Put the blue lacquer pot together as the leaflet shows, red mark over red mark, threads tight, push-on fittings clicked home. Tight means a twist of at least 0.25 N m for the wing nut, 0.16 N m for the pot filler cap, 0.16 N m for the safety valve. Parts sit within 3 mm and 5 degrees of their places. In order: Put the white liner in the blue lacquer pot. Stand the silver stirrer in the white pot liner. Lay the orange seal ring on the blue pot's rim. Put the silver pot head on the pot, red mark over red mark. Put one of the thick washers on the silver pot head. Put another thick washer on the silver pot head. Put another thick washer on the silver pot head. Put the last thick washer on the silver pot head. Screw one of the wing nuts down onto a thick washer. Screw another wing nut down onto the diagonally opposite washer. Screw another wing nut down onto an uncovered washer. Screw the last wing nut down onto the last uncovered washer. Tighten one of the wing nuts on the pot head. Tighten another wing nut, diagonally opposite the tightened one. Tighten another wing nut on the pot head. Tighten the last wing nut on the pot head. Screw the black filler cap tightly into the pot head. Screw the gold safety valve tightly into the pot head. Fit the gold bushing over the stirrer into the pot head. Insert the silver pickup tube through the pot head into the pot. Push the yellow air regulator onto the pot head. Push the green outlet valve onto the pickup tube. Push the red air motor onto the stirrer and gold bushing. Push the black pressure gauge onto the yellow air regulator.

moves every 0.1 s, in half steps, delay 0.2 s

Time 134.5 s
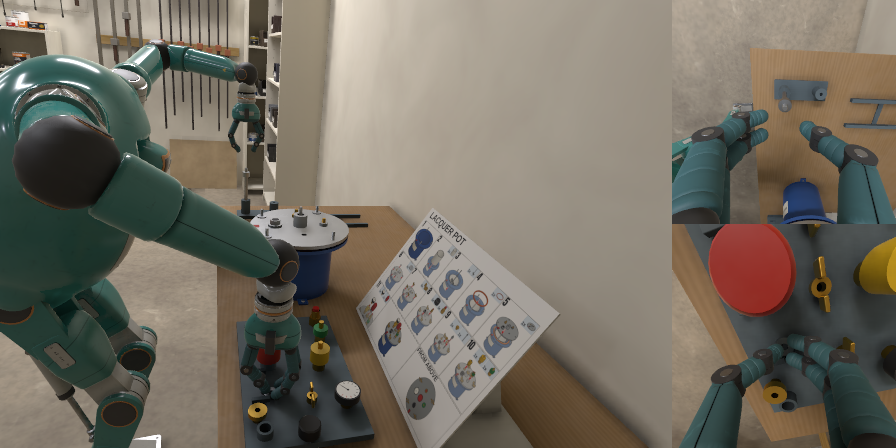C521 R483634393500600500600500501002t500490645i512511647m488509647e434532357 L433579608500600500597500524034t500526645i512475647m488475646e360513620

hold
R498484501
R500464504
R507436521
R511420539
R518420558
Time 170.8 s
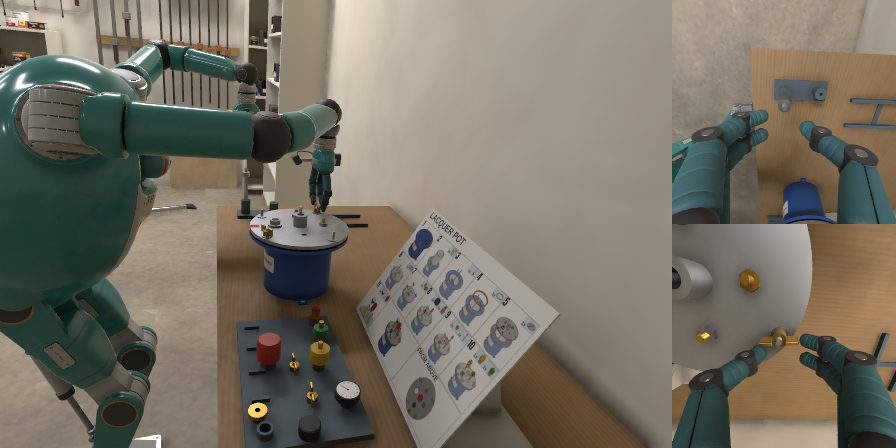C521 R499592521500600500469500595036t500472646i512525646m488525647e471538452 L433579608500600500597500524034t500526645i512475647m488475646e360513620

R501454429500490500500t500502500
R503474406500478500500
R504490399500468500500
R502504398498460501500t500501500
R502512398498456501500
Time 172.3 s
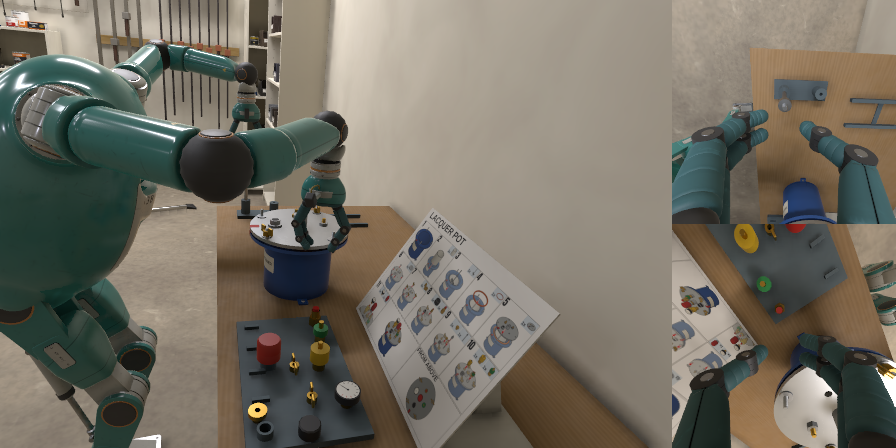C521 R500594447500600500402500518034t500473646i512525646m488525647e462537383 L433578608500600500597500524034t500526645i512475647m488475646e360513620

R502536404500448500500
R501536405498450501500
R502538404498450501500
R503540406499450498500
R501544407499452498500
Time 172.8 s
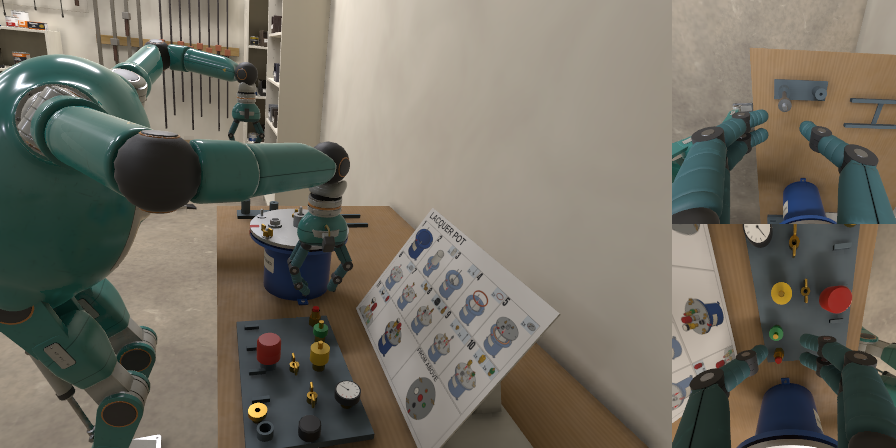C521 R501604421499600500404499471034t500473646i512525646m488525647e449535368 L433578608500600500597500524034t500526645i512475647m488475646e360513620

R501546407500454500500
R503550411500458500500
R502554418498464501500
R500552438498476501500
R501544460499488498500
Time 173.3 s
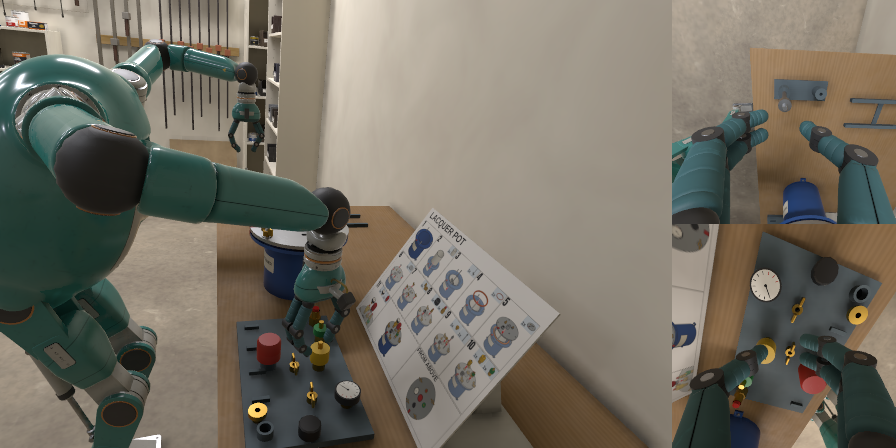C521 R501617397500600500423500436034t500473646i512525646m488525647e440535361 L433578608500600500597500524034t500526645i512475647m488475646e360513620

R500526480
hold
R500500500
hold
hold
hold
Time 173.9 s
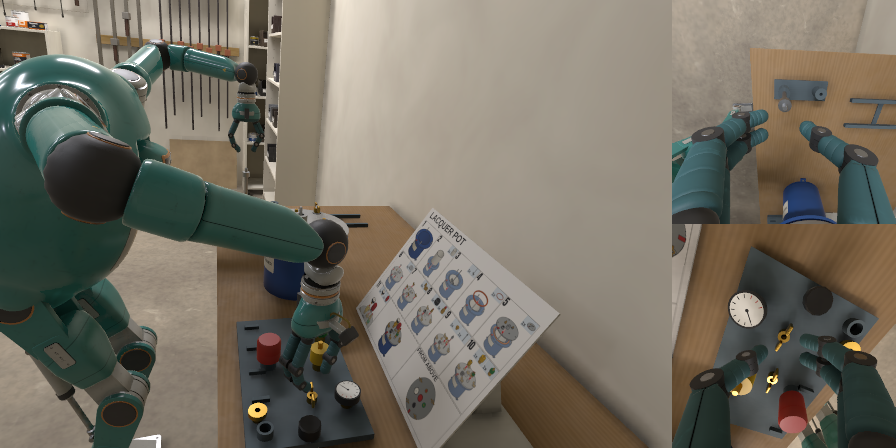C521 R501623391500600500427500432034t500473646i512525646m488525647e439536360 L433578608500600500597500524034t500526645i512475647m488475646e360513620

R501500502
hold
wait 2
R502516499501500502500
R502532499
R500540500
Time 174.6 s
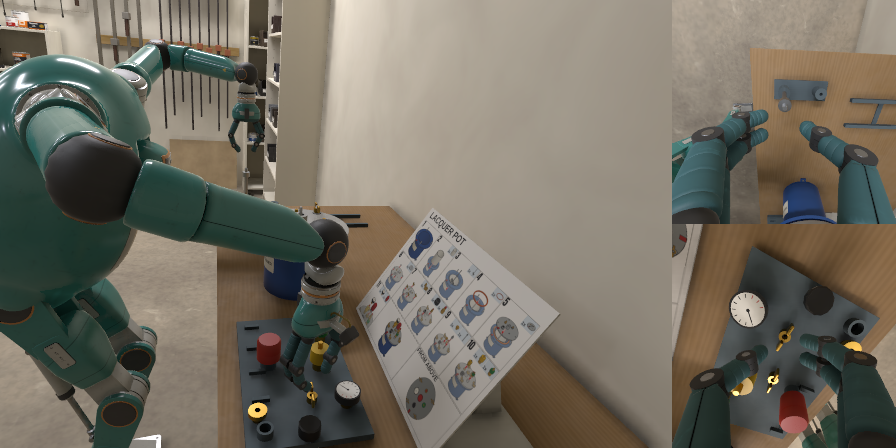C521 R501624391500600500427500432034t500473646i512525646m488525647e440537360 L433578608500600500597500524034t500526645i512475647m488475646e360513620

R500538500
R500532500
R500524500
R500512500
hold
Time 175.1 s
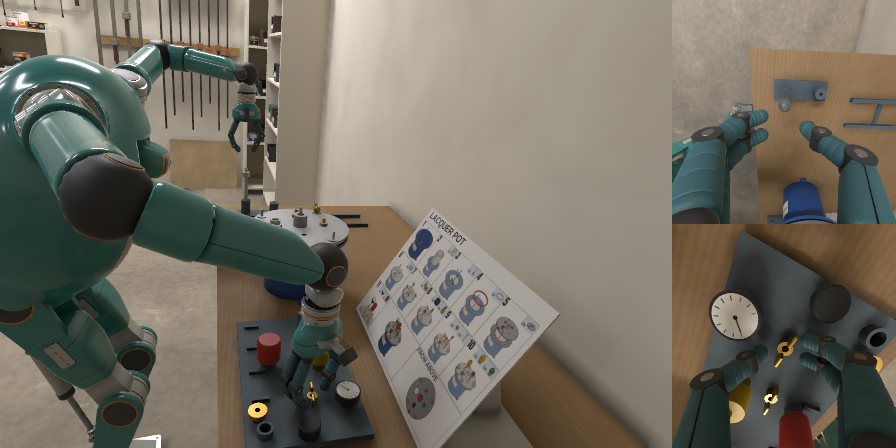C521 R501634391500600500427500432034t500473646i512525646m488525647e441542362 L433578608500600500597500524034t500526645i512475647m488475646e360513620

hold
Rt500505500i500496500m500496500
Ri500495500m500495500
Rt500506500
Rt500506500i500495500m500495500
Rt500505500i500495500m500495500
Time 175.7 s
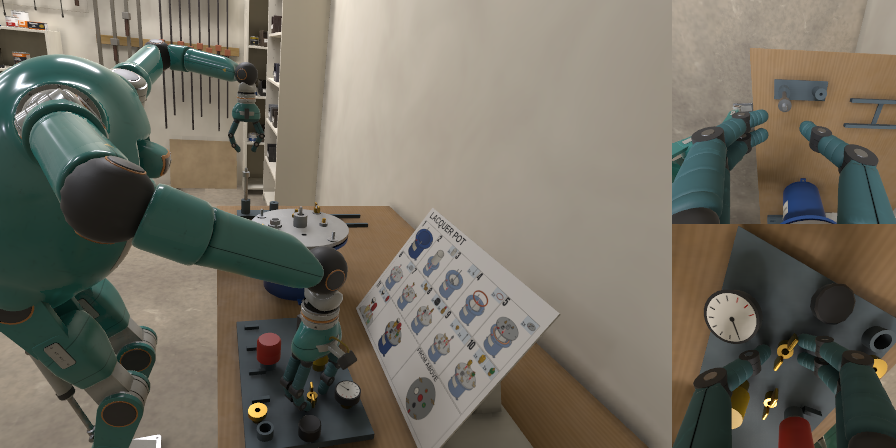C521 R501634391500600500427500432026t500478646i512521646m488521647e441543362 L433578608500600500597500524034t500526645i512475647m488475646e360513620

Rt500505500i500495500m500495500
Rt500505500i500495500m500495500
Rt500505500i500495500m500495500
Rt500506500i500495500m500495500
Rt500501500i500499500m500495500
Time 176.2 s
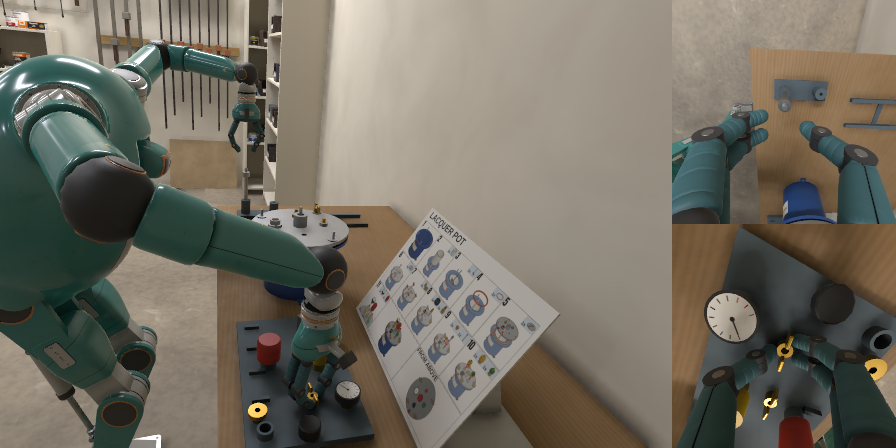C521 R501634391500600500427500432012t500486646i512515647m488514647e441543362 L433578608500600500597500524034t500526645i512475647m488475646e360513620

Ri500500499m500495500
Rt500502499i500498499m500499500
Rt500507498i500495499m500499499
Rt500510496i500493498m500497498
Rm500496498
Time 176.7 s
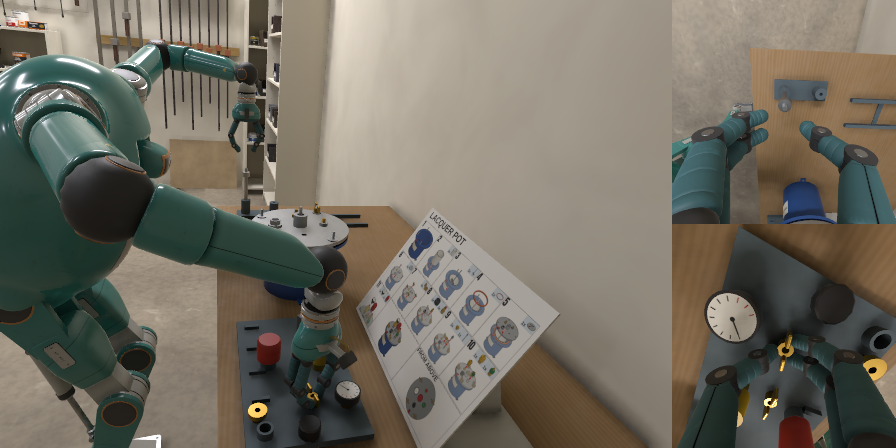C521 R501634391500600500427500432009t500487646i512515647m488511647e441543362 L433578608500600500597500524034t500526645i512475647m488475646e360513620

Rt500507497
hold
hold
R501484502
R499464507
R491442528i500492497m500495498e499464498
